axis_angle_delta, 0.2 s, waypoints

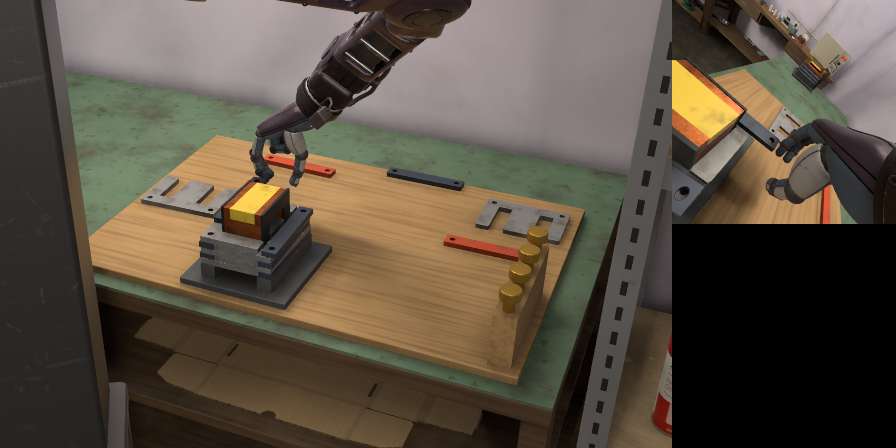R 397 -333 89, 0 0 -100, 55 84 0, 28, tips 12 19 104, 20 59 105, 5 60 105, -8 34 54, -18 33 48. Base. Camera -756 -202 700, 85 -15 -51, -17 -98 1

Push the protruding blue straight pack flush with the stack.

position: -1.4 1.1 -0.1; rotation: -0.64 0.63 0.44 0.1; thumb: 0.0 0.0 0.0; index: 0.0 0.0 0.0; middle: 0.0 0.0 0.0; ring: 0.0 0.0 0.2; little: 0.0 0.0 0.1
base: 0.0 0.0 0.0
